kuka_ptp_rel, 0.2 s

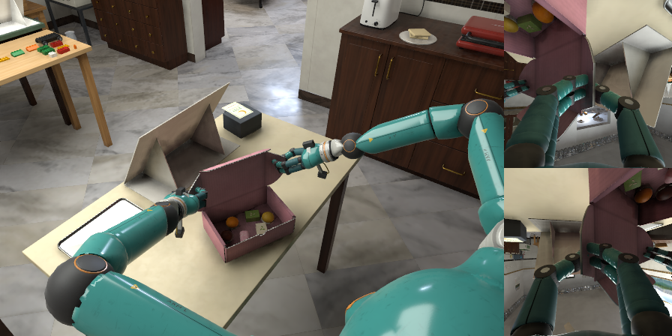R joints 119 69 -116 95 -38 -3 54, 684 -149 171, 66 56 -49, -65 76 0, 0, tips 0 -8 144, 12 5 145, -12 8 146. L joints 117 67 -112 95 18 -5 -1, 688 129 169, 66 -55 -50, 64 77 0, 0, tips 0 7 145, 12 -7 146, -12 -9 146. Torso joints 414. Base. Camera -41 373 897, 66 -39 -64, -50 -86 1

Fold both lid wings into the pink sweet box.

R: PTP_REL {A1 9.02, A2 -4.48, A3 -12.97, A4 5.40, A5 9.93, A6 -11.10, A7 0.04}
L: PTP_REL {A1 -1.81, A2 0.13, A3 3.39, A4 5.55, A5 0.05, A6 -11.12, A7 1.90}
SET_torso({t1 1.2})
